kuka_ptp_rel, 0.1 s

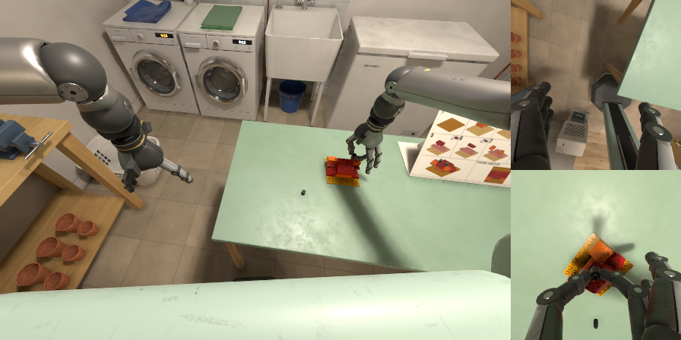R joints 92 46 -115 70 -67 9 -99, 598 -412 911, 1 0 -100, -83 -56 -1, 10, tips 0 -15 144, 23 78 145, 0 12 146, -23 77 145. L joints 122 50 -122 129 -73 12 -105, 421 242 1059, 0 0 -100, 0 -100 0, 126, tips 0 76 145, 23 -74 147, 0 -74 147, -23 -74 147. Torso joints 814. Base. Camera 127 -4 1529, 56 -2 -83, -4 -100 0

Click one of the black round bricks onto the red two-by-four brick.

R: PTP_REL {A1 -0.32, A2 -0.77, A3 -0.28, A4 -0.89, A5 -0.32, A6 0.16, A7 -0.06}
R: GRIP(0.0)
